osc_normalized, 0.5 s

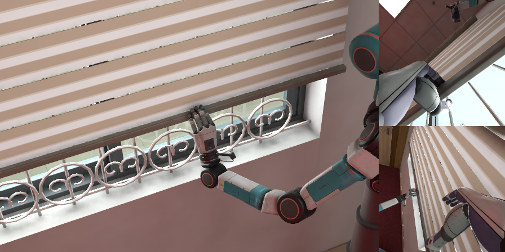R 274 -64 1775, 0 0 -100, 100 0 0, 93, tips 15 -10 122, 21 103 119, 4 105 123, -13 105 119, -28 101 98. L 617 65 1303, 66 -66 36, 25 -25 -93, 35, tips 15 -15 122, 21 -65 123, 4 -66 123, -12 -66 120, -28 -67 108. Camera -16 1548 2674, 31 -68 -66, -92 -38 -4

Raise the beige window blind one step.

[0.001, -0.003, -0.005, 0.000, 0.000, 0.000, -1.00, 0.000, 0.000, 0.000, 0.000, 0.000, 0.000, 0.000, 0.000, 0.000, 0.000, 0.000, 0.000, 0.000, 0.000, 0.000, 0.000, 0.000, 0.000, 0.000, 0.000, 0.000, 0.77, 0.024, -0.285, -0.103, -0.009, 0.141, -0.054, 0.000, 0.053, -0.027, 0.005, 0.061, -0.015, 0.004, 0.034, 0.001]
